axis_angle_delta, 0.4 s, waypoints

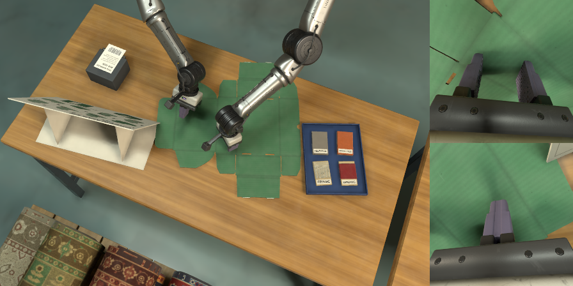R 591 -63 57, 43 -2 -90, -3 -100 1, 0. L 603 124 15, 0 0 -100, -59 -81 0, 49. Base. Camera 1171 370 1449, -35 -18 -92, -44 90 -1

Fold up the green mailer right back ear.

right position: 4.8 -3.8 -0.3; rotation: -0.22 -0.56 0.80 13.5; gripper: 0.1
left position: -0.1 0.1 -0.4; rotation: -0.07 0.31 -0.95 0.5; gripper: 5.0
base: 0.0 0.0 0.0
